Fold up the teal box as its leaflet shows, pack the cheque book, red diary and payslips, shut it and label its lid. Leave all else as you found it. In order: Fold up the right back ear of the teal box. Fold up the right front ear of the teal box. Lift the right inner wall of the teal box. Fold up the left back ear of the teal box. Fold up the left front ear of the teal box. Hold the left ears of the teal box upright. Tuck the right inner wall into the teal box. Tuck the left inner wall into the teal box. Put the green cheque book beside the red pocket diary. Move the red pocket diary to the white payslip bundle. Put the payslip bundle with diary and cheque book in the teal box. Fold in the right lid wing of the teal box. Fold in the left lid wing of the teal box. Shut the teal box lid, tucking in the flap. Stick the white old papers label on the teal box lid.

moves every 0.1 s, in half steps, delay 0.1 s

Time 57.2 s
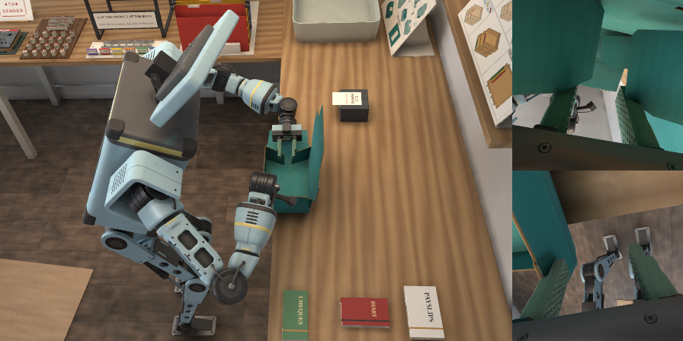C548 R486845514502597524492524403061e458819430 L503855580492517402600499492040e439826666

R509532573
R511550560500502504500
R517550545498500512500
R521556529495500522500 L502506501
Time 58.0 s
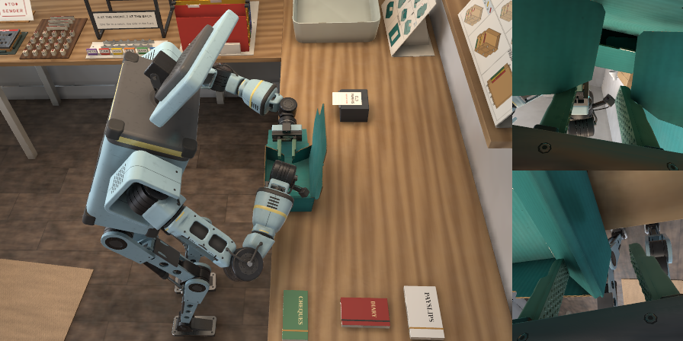C548 R490860533481595523488522403063e467827452 L503855580492518402600500492039e439826666

R499550472480496530500e515488515
R498548465476496528481e521480516
R497546462475496523500e519482512
R498528470478494516476e517482511
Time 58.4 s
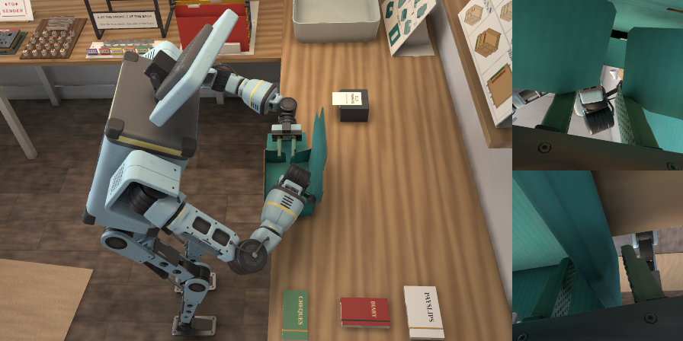C548 R490866531463591516489513401046e471825456 L502854579492517402600499492039e439826666

R496526464477496509500e512484502
R496526464479498505466e507488495
R497524471e503494495
R498520478
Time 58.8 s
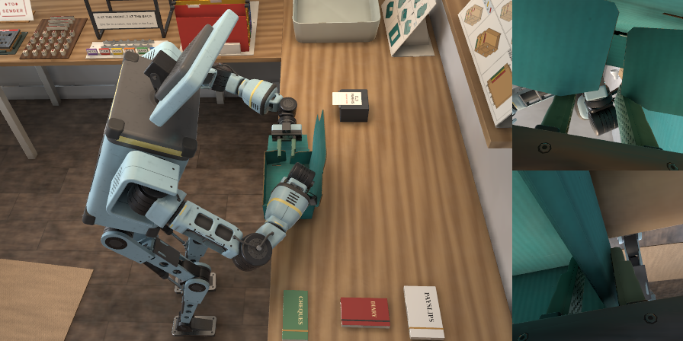C548 R490867528458590507492504400026e474821458 L502854580492517402600499492038e439826666

hold
R497516485493500501500
hold
hold
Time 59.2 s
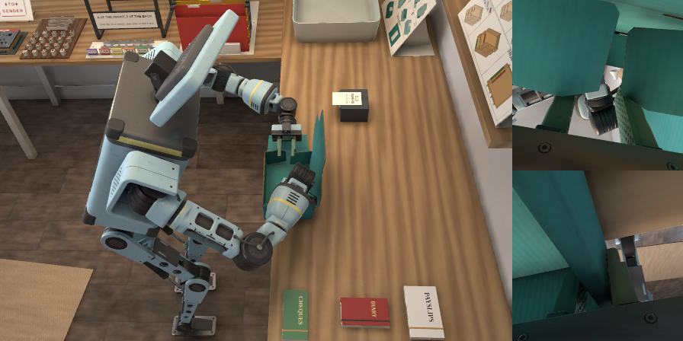C548 R490867527458590505492502400019e475820458 L502854580492517402600500492038e439826666

hold
R497512489
hold
hold
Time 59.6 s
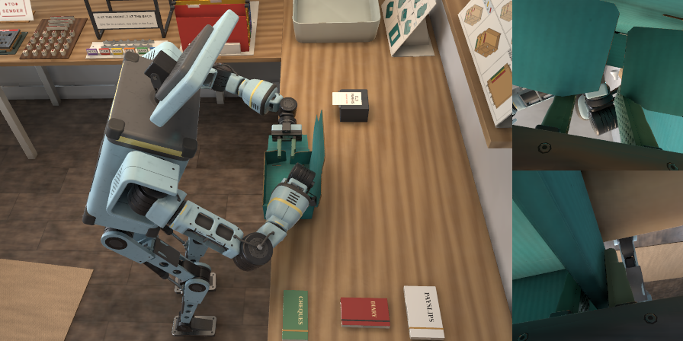C548 R490867527458591504493501400015e475820458 L502854580492517402600500491038e439826666

hold
R497508492504502502500
R497508494509502500500
R497506494513502500500
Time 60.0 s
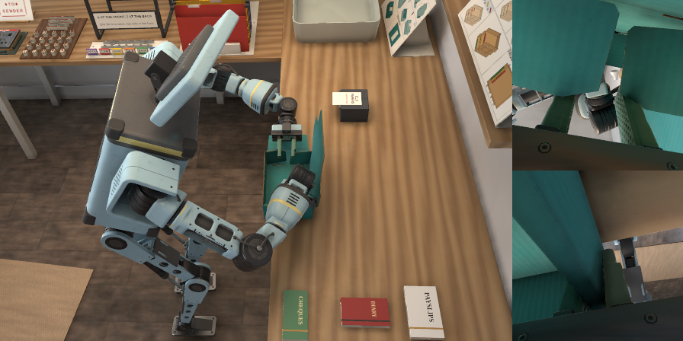C548 R490868526458590506493503400012e474820457 L502854580492517402600500492038e439826666

R498504495514502498500
R500504496512502499500
hold
R500506496500502500500
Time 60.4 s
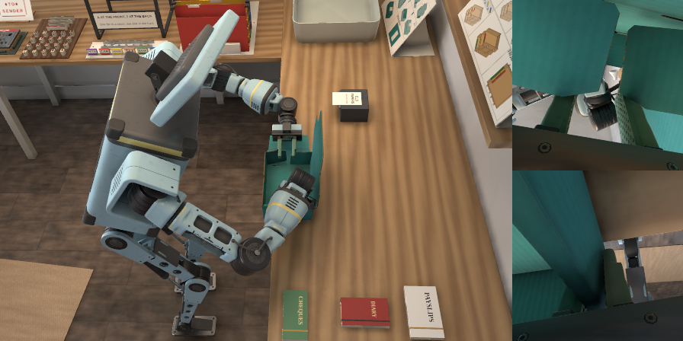C548 R490868526458590511493508401013e473821455 L503854580492517402600500492038e439826666

R502506496493502501500
R501506498491504500500
R501508498493504501500
hold
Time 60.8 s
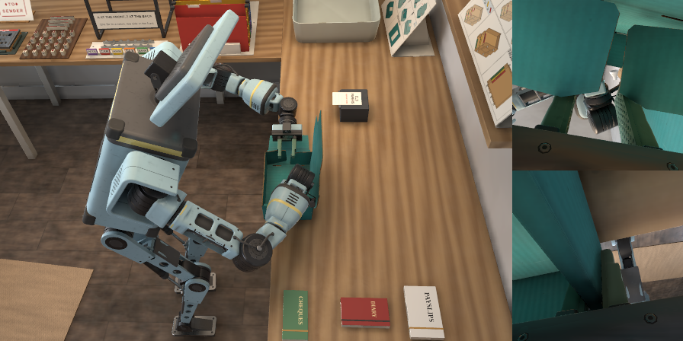C548 R490868526458591503493500400009e474820457 L503854580492517402600500492038e439826666

hold
hold
R500510500502502501507
R500516500
R500520500
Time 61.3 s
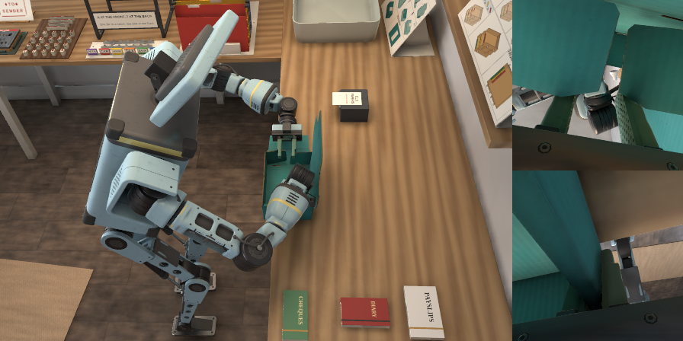C548 R490868526458591503493500400009e474820458 L503854580492517402600500492039e439826666

R500520500
R500520500
R500520500
R500520500
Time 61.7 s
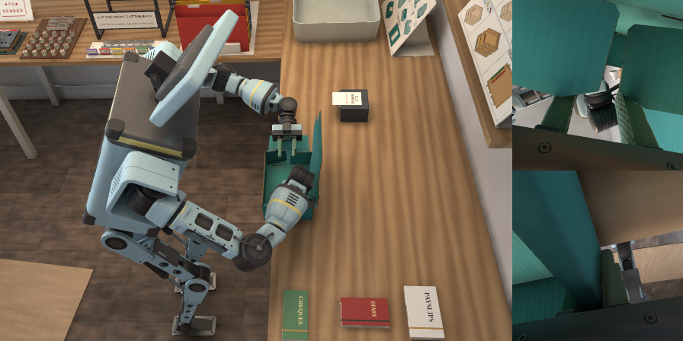C548 R490869526458591503493500400009e474821458 L503854580492518402600500492039e439826666

R497522501
R497522501
R497522501
R497522501
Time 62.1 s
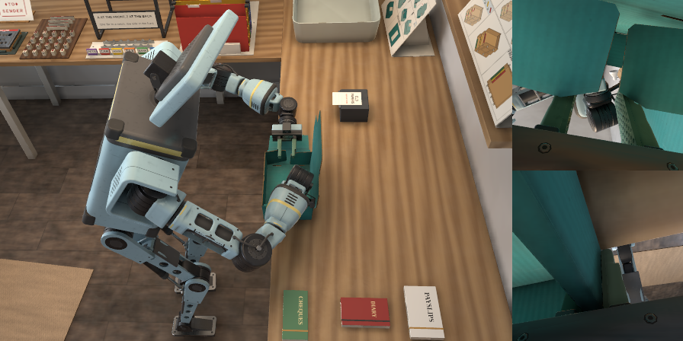C548 R490870526460592503493500400009e474821458 L503854580492518402600500492039e439826666

R496524500
hold
hold
hold
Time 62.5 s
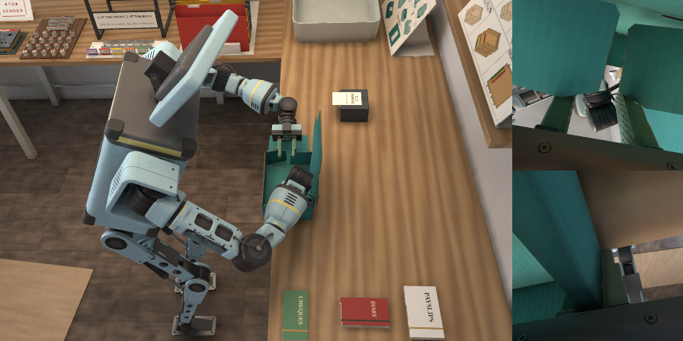C548 R491870526461592502493500400009e474821458 L503854580492518402600500492039e439826666

hold
hold
hold
hold
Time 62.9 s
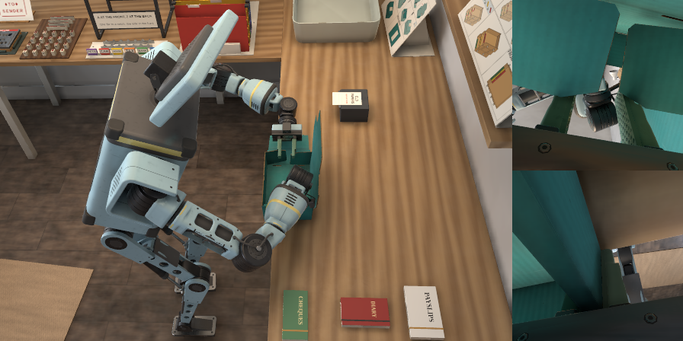C548 R491870526461592502493500400009e474821458 L503854580492518402600500492039e439826666

hold
hold
hold
hold
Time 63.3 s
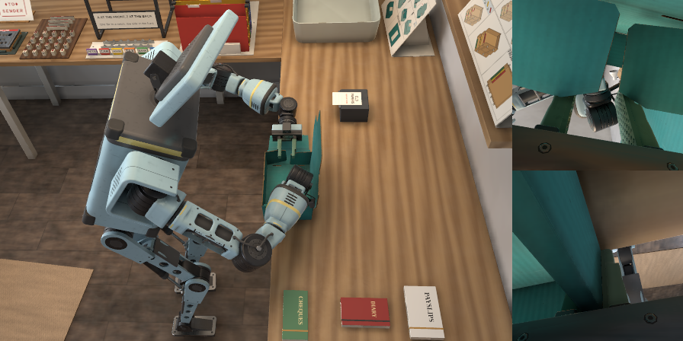C548 R491870526461592502493500400009e474821458 L503854580492518402600500492039e439826666

hold
hold
hold
hold
